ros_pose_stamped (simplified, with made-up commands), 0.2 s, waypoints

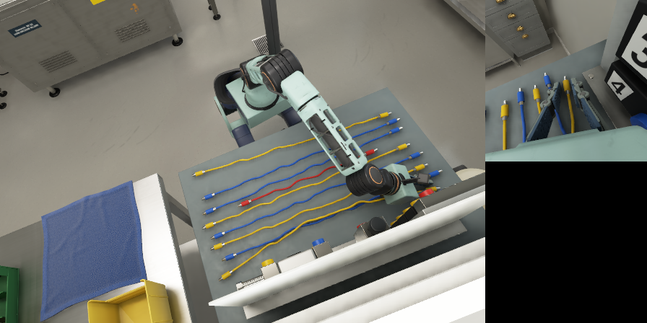R 694 211 23, 25 72 -65, 95 -32 0, 25. Camera 803 -270 934, -47 5 -88, 45 87 -19
pose: {position: {x: 0.6936, y: 0.2110, z: 0.0230}, orientation: {x: -0.737, y: -0.530, z: -0.342, w: 0.244}}
gripper: {position: 0.0247}

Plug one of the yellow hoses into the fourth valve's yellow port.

pose: {position: {x: 0.6938, y: 0.2108, z: 0.0227}, orientation: {x: -0.739, y: -0.532, z: -0.337, w: 0.240}}
gripper: {position: 0.0000}
